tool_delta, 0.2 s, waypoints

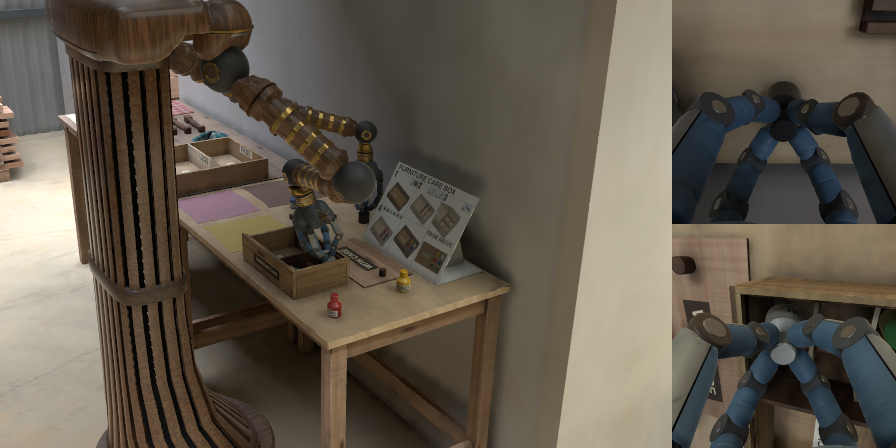R -21 1089 2367, 32 95 4, -93 30 22, 19, tips 0 -19 178, 18 0 179, 0 19 178, -20 0 179. L 113 1129 2864, 0 100 0, -98 0 21, 19, tips 0 17 179, 19 0 178, 0 -21 179, -20 0 178. Base. Camera 2045, 0 39 92, 100 -1 0

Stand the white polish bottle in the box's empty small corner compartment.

R500501505500500500485t500510494i483500490m499484492r518500490 L500500500500500500485t499488493i484500491m499519489r517501491 B500500500
